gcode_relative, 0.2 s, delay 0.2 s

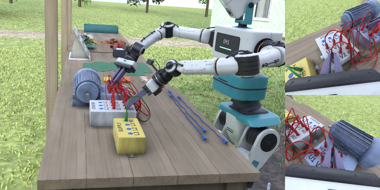R 659 -226 916, 64 32 -70, 44 -90 0, 11. L 649 70 914, 60 -38 -71, -54 -84 0, 11. Base. Camera 1062 1375 1369, -33 -90 -29, -94 32 7

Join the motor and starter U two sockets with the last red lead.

T1 G91 G1 X-0.3 Y0.2 Z2.6 A0.0 B0.0 C0.0 S22.1
T2 G91 G1 X-0.9 Y-0.2 Z2.4 A0.0 B0.0 C0.0 S22.1
